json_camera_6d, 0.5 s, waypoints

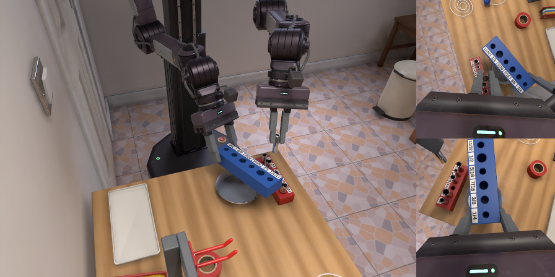R 44 36 808, 29 93 21, -74 36 -57, 54. L 161 -2 742, -4 96 28, -100 -5 4, 11. Camera 671, 0 -73 -68
{"right": {"position": [0.044, 0.036, 0.808], "rotation": [0.613, -0.007, -0.790, -0.736, 0.357, -0.575], "gripper": 0.054}, "left": {"position": [0.161, -0.002, 0.742], "rotation": [-0.051, 0.274, -0.960, -0.998, -0.055, 0.038], "gripper": 0.011}}

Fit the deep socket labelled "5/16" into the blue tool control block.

{"right": {"position": [0.082, 0.031, 0.809], "rotation": [0.726, -0.123, -0.677, -0.589, 0.398, -0.704], "gripper": 0.044}, "left": {"position": [0.155, 0.003, 0.733], "rotation": [-0.274, 0.167, -0.947, -0.949, -0.208, 0.238], "gripper": 0.000}}
